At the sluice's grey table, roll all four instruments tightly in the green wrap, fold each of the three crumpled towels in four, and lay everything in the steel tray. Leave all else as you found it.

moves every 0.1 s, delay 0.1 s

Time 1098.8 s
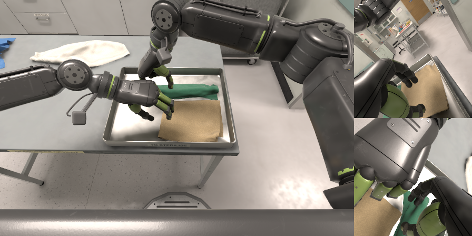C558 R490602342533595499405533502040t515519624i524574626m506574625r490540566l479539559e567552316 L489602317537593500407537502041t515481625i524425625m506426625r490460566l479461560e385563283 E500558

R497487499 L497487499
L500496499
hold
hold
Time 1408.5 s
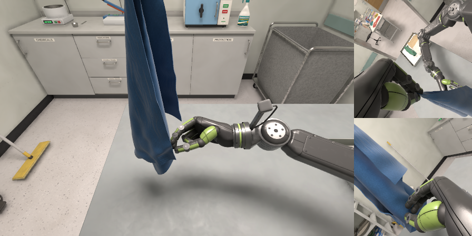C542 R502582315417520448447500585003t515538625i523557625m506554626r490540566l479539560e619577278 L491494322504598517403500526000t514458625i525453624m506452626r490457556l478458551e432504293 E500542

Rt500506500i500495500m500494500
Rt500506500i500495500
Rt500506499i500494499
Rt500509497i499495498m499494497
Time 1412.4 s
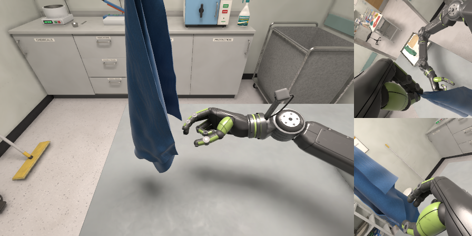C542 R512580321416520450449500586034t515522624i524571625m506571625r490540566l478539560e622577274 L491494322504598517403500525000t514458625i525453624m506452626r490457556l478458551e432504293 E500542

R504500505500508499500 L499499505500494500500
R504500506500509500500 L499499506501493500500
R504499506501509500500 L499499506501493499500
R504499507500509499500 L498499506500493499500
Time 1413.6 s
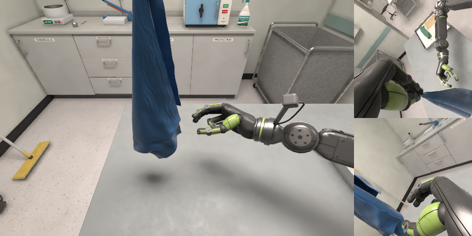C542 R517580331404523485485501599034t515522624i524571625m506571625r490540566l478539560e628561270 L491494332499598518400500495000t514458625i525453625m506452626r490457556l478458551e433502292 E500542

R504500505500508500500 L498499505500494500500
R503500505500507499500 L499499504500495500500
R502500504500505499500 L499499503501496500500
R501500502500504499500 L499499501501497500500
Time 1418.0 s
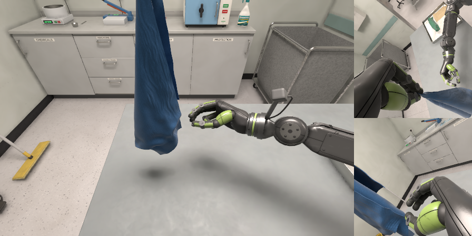C542 R514581335405525479479501598008t516538621i523561624m506562623r490540563l479539557e625566274 L491494335496598518402499483000t515458625i525453625m506452626r490457556l478458551e434502292 E500542

R490498499501492501500t499489503 L498499499
R492499499500493500500r500500501l500500501
R494499499500495500500
R496498498500497500500
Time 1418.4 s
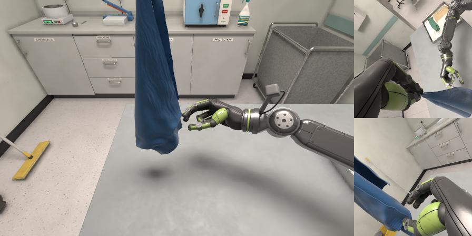C542 R510581334408524468468500595026t515526625i524567625m506567625r490540566l478539559e621574277 L491494335496598518402500483000t515458625i525453625m506452626r490457556l478458551e434502292 E500542

hold
hold
hold
R495501497
R491503494
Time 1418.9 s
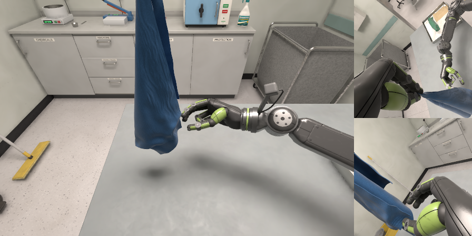C542 R510581334409524467466500594026t515526625i524567625m506567625r490540566l478539560e620575278 L491494335496598518401499483000t515458625i525453625m506452626r490457556l478458551e434502292 E500542

R489502494
R490501496
R492501496
R493501497
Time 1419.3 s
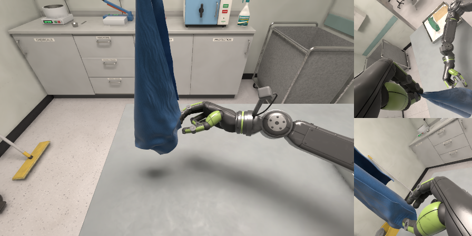C542 R506582332409524467466500594026t515526625i524567625m506567625r490540566l478539560e619575279 L491494335496598518402499483000t515458625i525453625m506452626r490457556l478458551e434502292 E500542

hold
R498499498
hold
hold
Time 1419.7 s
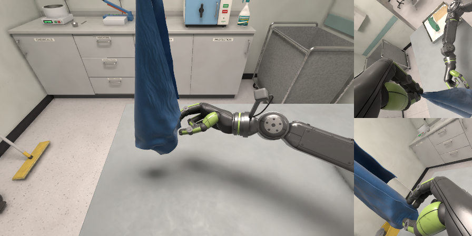C542 R505582331409524467466500594026t515526625i524567625m506567625r490540566l478539560e619574280 L491494335496598518401499483000t515458625i525453625m506452626r490457556l478458551e434502292 E500542

R498499499t500506500i500496500m500496500
Rt500507500
R498499499i500495500m500496500
Rt500505500i500495500m500496500
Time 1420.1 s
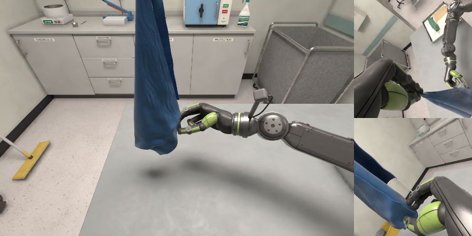C542 R504582331409524467466500594018t515531625i524564625m506564625r490540566l478539560e619574280 L491494335496598518401499483000t515458625i525453625m506452626r490457556l478458551e434502292 E500542

Rt500505500i500495500m500496500
Rt500505500i500495500m500496500
Rt500505500i500495500m500496500
Rt500505500i500495500m500496500
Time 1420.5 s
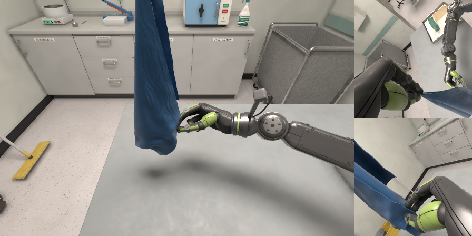C542 R504582331409524467466500594007t515537625i524558625m506559625r490540566l478539560e619574280 L491494335496598518401499483000t515458625i525453625m506452626r490457556l478458551e434502292 E500542

Rt500505500i500495500m500496500
Rt500506500i500494500m500495500
Rt500506499i500494499m500495500
Rt500506499i500493498m500495500
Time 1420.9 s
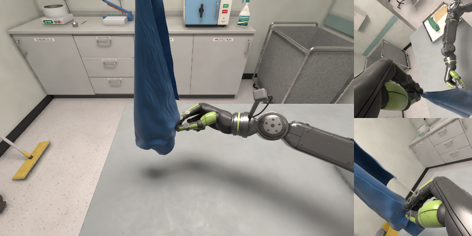C542 R504582331409524467466500594000t515541625i524553626m506554625r490540566l478539560e619574280 L491494335496598518401499483000t515458625i525453625m506452626r490457556l478458551e434502292 E500542

Rt500505499m500494500
Rt500502499m500494500
Rt501507497i498497499m500496498
Rt502520493i496492497m499492495r500501498l501501498
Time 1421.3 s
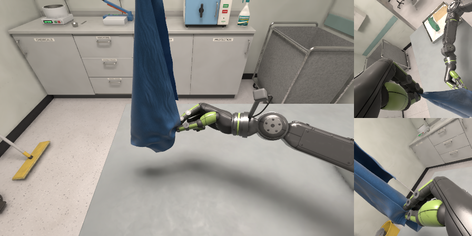C542 R504582331409524467466500594000t514540626i525550625m506551627r490540566l478539560e619574280 L491494335496598518402499483000t515458625i525453625m506452626r490457556l478458551e434502292 E500542

Rt504530487i495488495m499488492r500500497
Rt504533485i495486494m499486491l501500497
R502497499501500498500m499487492r500500497l501500498 L498500498499498499500
R506493499501501496500r500500497l500500498 L496502498499496499500
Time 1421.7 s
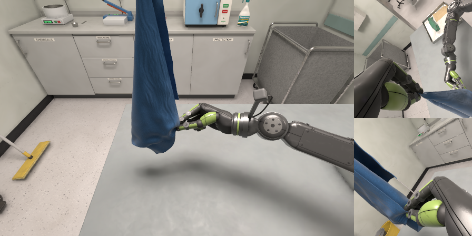C542 R504582331409524467466500594000t514543625i523550626m505549625r490540563l479540557e619574280 L491494335496598518402499483000t515458625i525453625m506452626r490457556l478458551e434502292 E500542

R511487499502502493500i498484493r500500497l500500498 L493504498499493499500
R517483499503503490500r500500497l500500498e512467493 L491506498499490499500e484502497
R521479498503504488500l500501498e513464489 L490508499499487499500e481502496
R524477498504504486500i497484493r500501497l500501498e512468486 L489510498498485499500
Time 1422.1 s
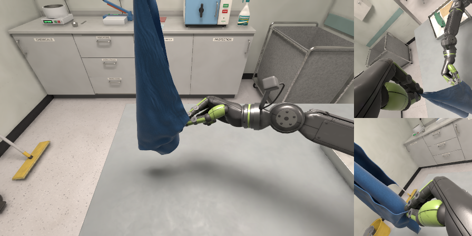C542 R511578332411536471470501595000t514544625i522551626m506549624r490540560l479540554e622564278 L489497335496599515404501470000t515458625i525453625m506453625r490457556l478458551e429503291 E500542

R525476499504504485500t504529486l500501498e510473486 L488511498498484499500
R525476500504504485500l500501498e508479487 L487510499498484499500
R525476500504504485500i495485493r500501499e506480488 L487510499498484499500
R525475499504504484500l500501499e504481490 L487510499498484499500
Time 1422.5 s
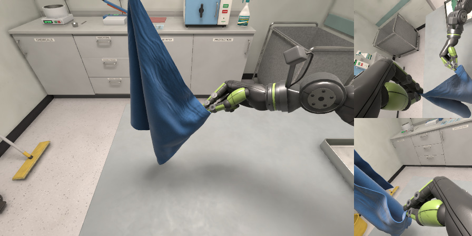C542 R523569333420556480476501597000t516546624i525551626m506547624r490541557l478541552e627553272 L484502335494599511414501448000t515458625i525453625m506453625r490457556l478458551e420505290 E500542

R523476498503504484500 L487512499498483499500
R520477499503504485500t502528487r499501499 L487513498498483498500
R516479499503504484500i492487494 L485517498499483498500
R512480499503503484500r500501499 L483520499499483498500
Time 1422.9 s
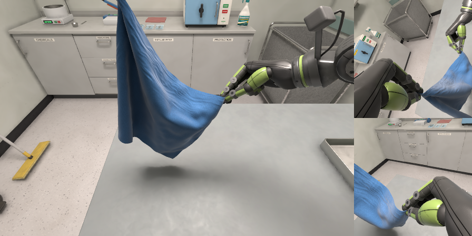C542 R533559333434574488483501599000t517547624i528550626m506547623r490542556l478542551e628545269 L478508335494600507430501428000t515458625i525453625m506453625r490457556l478458551e413506287 E500542

R509481499502503484500i492485494 L483522499499483498500t503471486
R507482498501504484500i495482492m499490494 L483522499499483499500
R506483498501504483500m499489494 L483523499499483499500
R506483498502503483500t503528486i501477491 L483523498499483498500
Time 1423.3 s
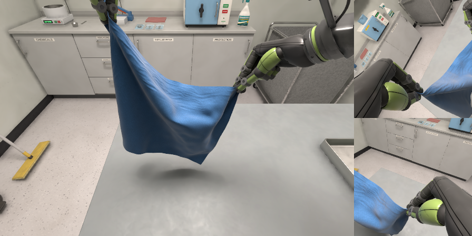C542 R539552333454588493489502599000t516547624i520556627m506546623r490543556l478542551e625537272 L471518335495600504451501413000t516458625i525452625m506454625r490457556l478458551e405510284 E500542

R506483498502503484500 L482524498499483498500e483507490
R506483498501504484500 L482524499500483498500
R507483498501504484500 L483523499500483498500
R507484498502503484500 L484523499499483498500
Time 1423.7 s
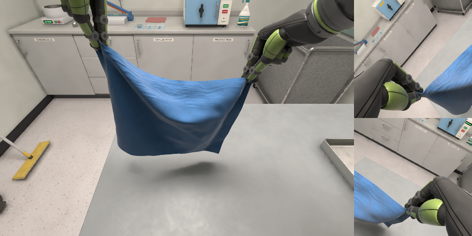C542 R543546333477597497495501600000t517548624i523556627m506544623r490543556l478542551e620528276 L464529334498600502475502403000t516458624i525452625m506454625r490457556l478458551e398514281 E500542

R506486499502503486500e487479503 L486520499499485499500
R505488499501503488500 L488517499499487499500
R503491498500502491500 L491512498500491499500
R502494499500501494500 L495507498500494499500
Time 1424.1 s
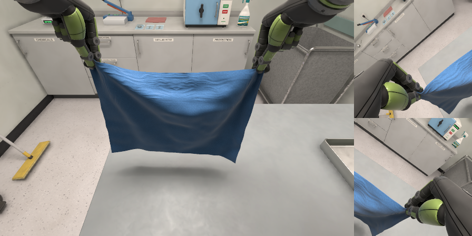C542 R546540333496600500499500600000t517548624i523556627m506544623r490543556l478542551e614520277 L458538334500600501496501400000t516457624i525452625m506455625r490457556l478458551e394517279 E500542

L498502499500497500500
Ri496478491
hold
hold
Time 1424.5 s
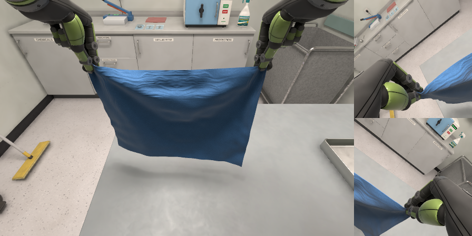C542 R547539333500600500500500600000t518548624i524555627m506545623r490543556l478542551e613518278 L457539334500600501500501400000t516457624i525452625m506455625r490457556l478458551e393518278 E500542

hold
hold
hold
hold
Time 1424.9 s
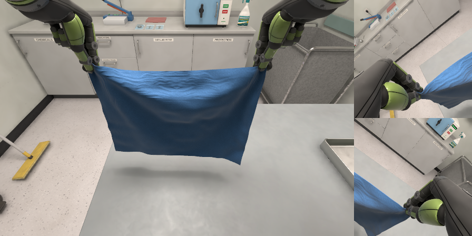C542 R547539333500600500500500600000t518548624i525554627m506545623r490543556l478542551e613518278 L458539334500600501500501400000t516457624i525452625m506455625r490457556l478458551e393518278 E500542

L501499499
hold
hold
hold
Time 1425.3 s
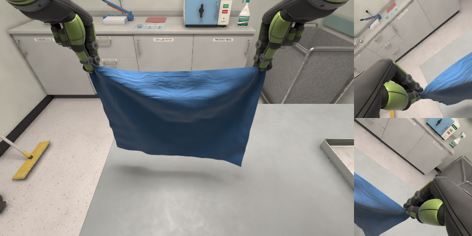C542 R547540333500600500500500600000t518548624i525554627m506545623r490543556l478542551e613518278 L458539334500600501500501400000t516457624i525452625m506455625r490457556l478458551e393518278 E500542

E500504
E500517
E500532
E500534
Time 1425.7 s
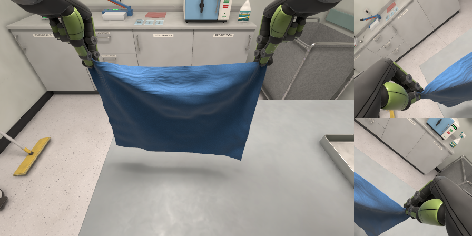C544 R547539334500600500500500600000t518548624i525554627m506545623r490543556l478542551e613518278 L458538335500600501500501400000t516457624i525452625m506455625r490457556l478458551e393517279 E500544

hold
hold
hold
hold
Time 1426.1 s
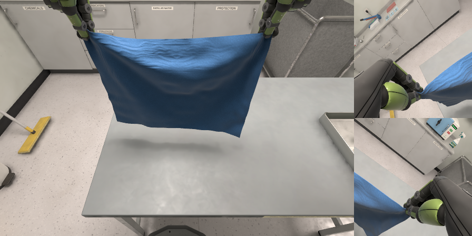C550 R547537335500600500500500600000t518548624i525554627m506545623r490543556l478542551e613516280 L458537336500600501500501400000t516457624i525452625m506455625r490457556l478458551e393515280 E500550

hold
hold
hold
hold
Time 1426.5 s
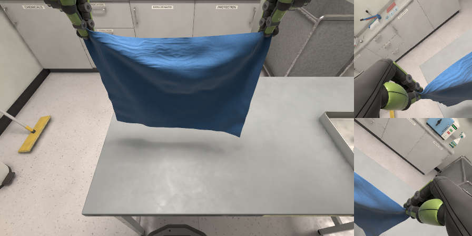C550 R547537335500600500500500600000t518548624i525554627m506545623r490543556l478542551e613516280 L458537336500600501500501400000t516457624i525452625m506455625r490457556l478458551e393515280 E500550

B499499500
B495494500
L500499498 B488485500
R503498496 B481475500
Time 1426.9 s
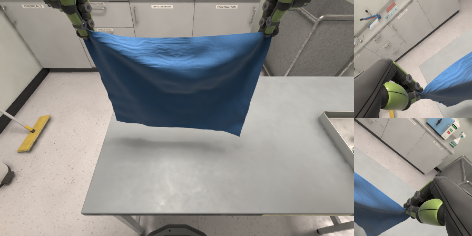C550 R547537335500600500500500600000t518548624i525554627m506545623r490543556l478542551e613515279 L458537336500600500500500400000t516457624i525452625m506455625r490457556l478458551e393515280 E500550

B475466499
B469459499
B465454499
B462451500
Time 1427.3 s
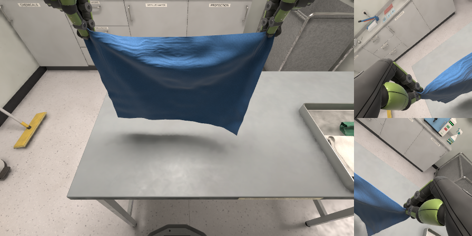C550 R548537334500600500500500600000t518548624i525554627m506545623r490543556l478542551e611516280 L458536335500600501499501400000t516457624i525452625m506455625r490457556l478458551e391515282 E500550

B461449500
B461449499
B462450499
B464452499
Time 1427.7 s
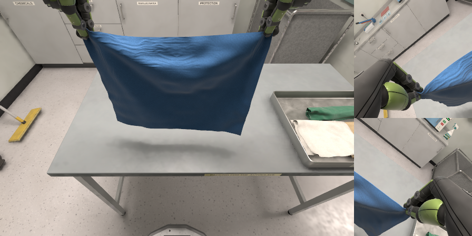C550 R547537335500600500500500600000t518548624i525554627m506545623r490543556l478542551e610515282 L458536336500600501500501400000t516457624i525452625m506455625r490457556l478458551e390515282 E500550

B467457500
B472463499
B477471499
B484479500
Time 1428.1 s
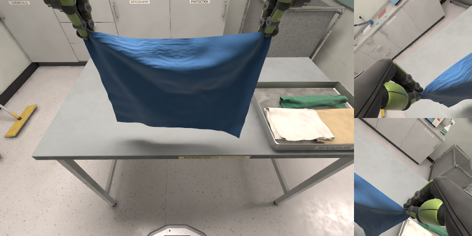C550 R547537335499600500500500600000t518548624i525554627m506545623r490543556l478542551e610516282 L457536336499600501500501400000t516457624i525452625m506455625r490457556l478458551e390516282 E500550

B491488500
hold
hold
hold
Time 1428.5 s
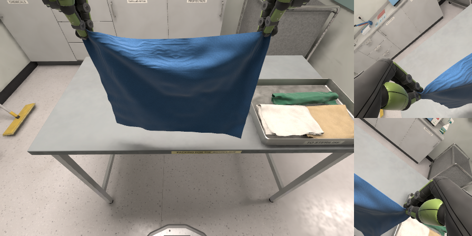C550 R546537335500600500500500600000t518548624i525554627m506545623r490543556l478542551e612515280 L457536336499600501500501400000t516457624i525452625m506455625r490457556l478458551e392516280 E500550

hold
hold
hold
hold
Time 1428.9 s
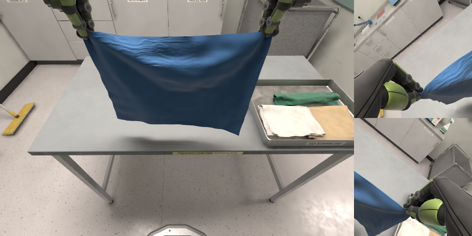C550 R547537335500600500500500600000t518548624i525554627m506545623r490543556l478542551e613516279 L458537336500600501499501400000t516457624i525452625m506455625r490457556l478458551e393515280 E500550

hold
hold
E500503
E500512
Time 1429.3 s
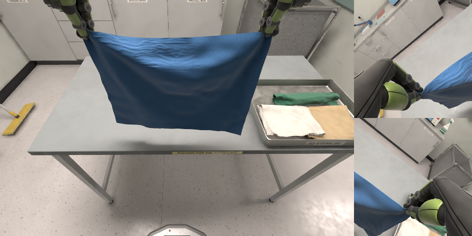C550 R547537335500600500500500600000t518548624i525554627m506545623r490543556l478542551e613516280 L458537336500600501500501400000t516457624i525452625m506455625r490457556l478458551e393515280 E500550

E500521
E500521
hold
hold
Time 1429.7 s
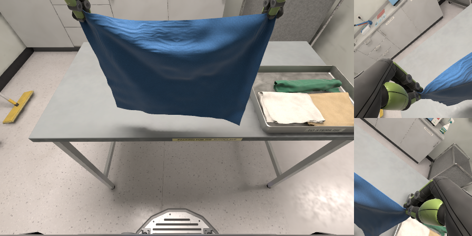C554 R547535336500600500500500600000t518548624i525554627m506545623r490543556l478542551e613514281 L458535337500600501500501400000t516457624i525452625m506455625r490457556l478458551e393514281 E500554

hold
hold
hold
hold
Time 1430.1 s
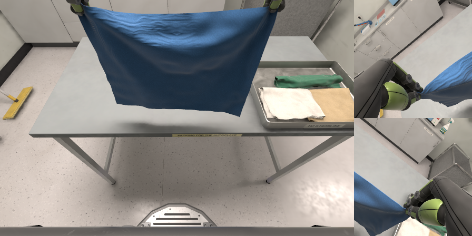C555 R547535336500600500500500600000t518548624i525554627m506545623r490543556l478542551e613514281 L458535337500600501500501400000t516457624i525452625m506455625r490457556l478458551e393514281 E500555

R500499498 L500499498
R500501496 L500501496
R501503493 L499503492
R501507487 L499507487
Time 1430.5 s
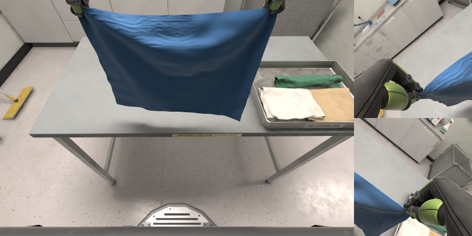C555 R547536335500600500500500600000t518548624i525554627m506545623r490543556l478542551e613514280 L458536336500600501499501400000t516457624i525452625m506455625r490457556l478458551e393514281 E500555

R502511482 L498510482
R502514478 L498514478500499500500
R502516476501500500500 L498517475
R501518476 L498518475
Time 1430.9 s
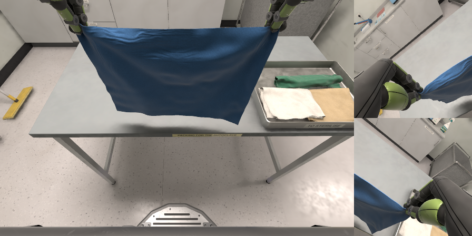C555 R548541328500600501500499600000t518548624i525554627m506545623r490543556l478542551e617517278 L457541328500600501500501400000t516457624i525452625m506455625r490457556l478458551e389516278 E500555

R501520477 L499520476
R500522478 L499521478
R500523480 L499522480
R500524484e507507494 L500524483e493507493
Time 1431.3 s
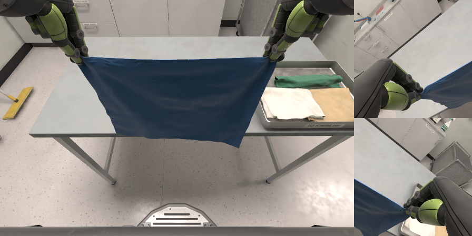C555 R548551318500600501500499600000t518548624i525554627m506545623r490543556l478542551e621520274 L456550319500600501500501400000t516457624i525452625m506455625r490457556l478458551e385520275 E500555

R500526488e506507495 L500526487e494507495
R500527492 L500528492
R500528496 L500528496
R500526499 L500526498
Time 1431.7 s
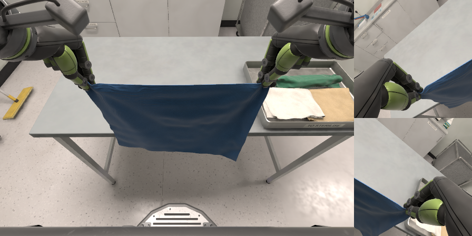C555 R548562314500600501500499600000t518548624i525554627m506545623r490543556l478542551e623524273 L456562314500600501500501400000t516457624i525452625m506455625r490457556l478458551e382524273 E500555

R500523500 L500522499
R500515500 L500516500
R500509500 L500509500
L500503499
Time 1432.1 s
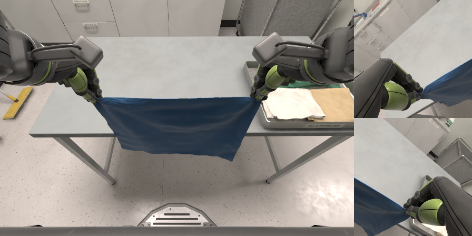C555 R548571314499600501500499600000t518548624i525554627m506545623r490543556l478542551e624528274 L457571314500600501500501400000t516457624i525452625m506455625r490457556l478458551e381528274 E500555

hold
R500499499
hold
hold
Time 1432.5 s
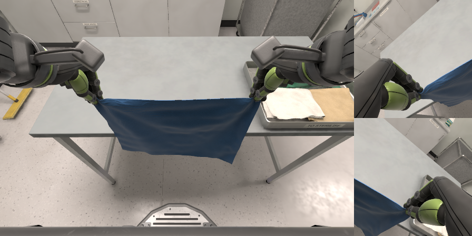C555 R548572314499600501500499600000t518548624i525554627m506545623r490543556l478542551e624529274 L457572314500600501500501400000t516457624i525452625m506455625r490457556l478458551e381528275 E500555

hold
L500500500
hold
hold
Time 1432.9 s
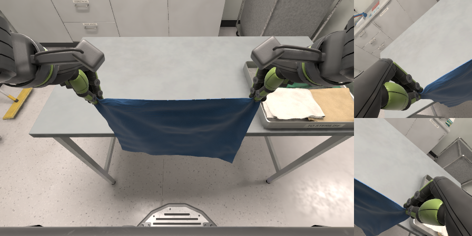C555 R548572314500600501500499600000t518548624i525554627m506545623r490543556l478542551e624529274 L457572314500600501500501400000t516457624i525452625m506455625r490457556l478458551e381529275 E500555

hold
R500500502 L500499502
R501501506 L500500506
R501501512 L500501512
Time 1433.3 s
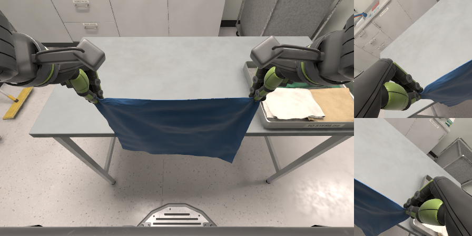C555 R548572315500600501499499600000t518548624i525554627m506545623r490543556l478542551e624529274 L457572315500600501500501400000t516457624i525452625m506455625r490457556l478458551e381529275 E500555

R500501518 L500502518
R500503523 L500503523e503500506
R500503526 L500503526
R500503527e494500509 L500502527
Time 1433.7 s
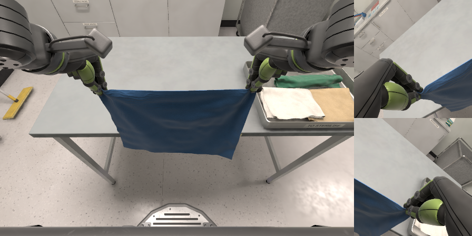C555 R548573323500600501499499600000t518548624i525554627m506545623r490543556l478542551e623530277 L457574324499600500500500400000t516457624i525451625m506455625r490457556l478458551e383529277 E500555

R500503527e494499509 L500503527
R500503527 L500504527
R500504527 L500504527
R500504526 L500504526
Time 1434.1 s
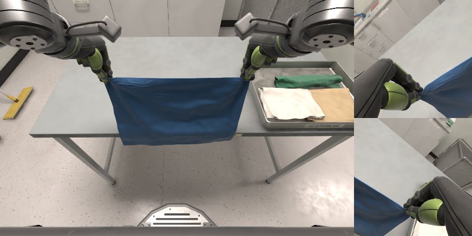C555 R548576336500600500499500600000t518548624i525554627m506545623r490543556l478542551e621531281 L457576336499600500500500400000t516457624i525451625m506455625r490457556l478458551e385530282 E500555

R500503527 L500504527
R500504527 L500504527
R500505527 L500504527
R500505527e490500511 L500505526
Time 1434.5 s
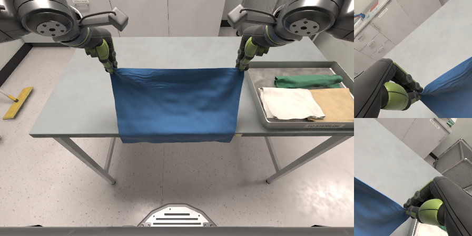C555 R548578348499600500499500600000t518548624i525554627m506545623r490543556l478542551e618532286 L456578348499600500500500400000t516457624i525451625m506455625r490457556l478458551e388532286 E500555

R500506526 L499506526e509501510
R500506526 L500507526e510501511
R500507526 L500507526e510502511
R500508526 L500508526
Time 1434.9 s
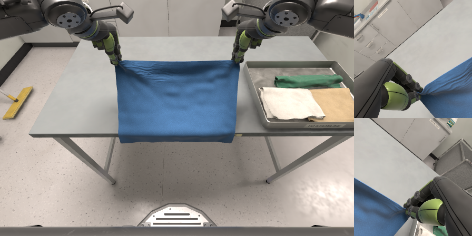C555 R548581360499600500499500600000t518548624i525554627m506545623r490543556l478542551e613533290 L456581360499600500500500400000t516457624i525452625m506455625r490457556l478458551e393533291 E500555

R500509525 L500509526
R500509525 L500510525
R500510525 L500510524
R501510524 L500510524
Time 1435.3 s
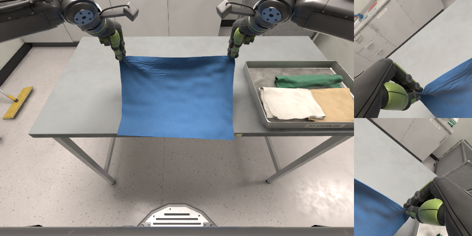C555 R548586371499600500499500600000t518548624i525554627m506545623r490543556l478542551e608535296 L456586372499600500500500400000t516457624i525451625m506455625r490457556l478458551e397535296 E500555

R500510523 L500510524
R500509521 L500509521
R500508518 L500508517501500499500
R500505512 L499505512
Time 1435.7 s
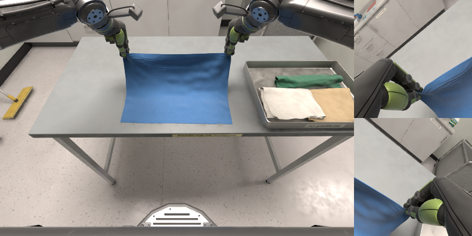C555 R548590382499600500499500600000t518548624i525554627m506545623r490543556l478542551e603538300 L456590382499600500500500400000t516457624i525451625m506455625r490457556l478458551e403538301 E500555

R500503507e493500505 L500503507
L500500502500499500500
hold
L500499499
